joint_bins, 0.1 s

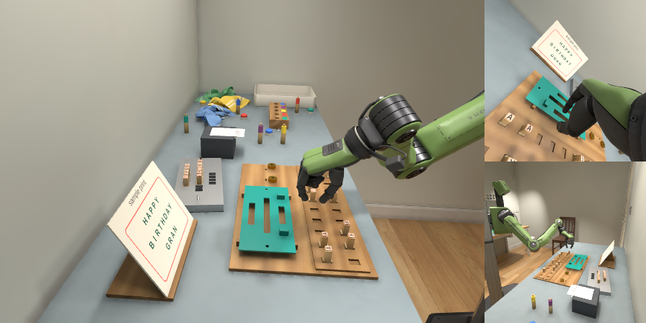R joints 28 40 103 -113 38, 494 -479 114, -16 -17 -97, 56 -83 6, 10, tips 15 29 124, 15 65 125, 7 43 74, -10 40 66. Torso joints 616. Base. Camera 1066 -191 482, -69 -59 -42, -66 75 3

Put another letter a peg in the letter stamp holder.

128 128 128 128 128 28 128 128 128 128 128 128 128 128 128 128 128 128 128 122 128 134
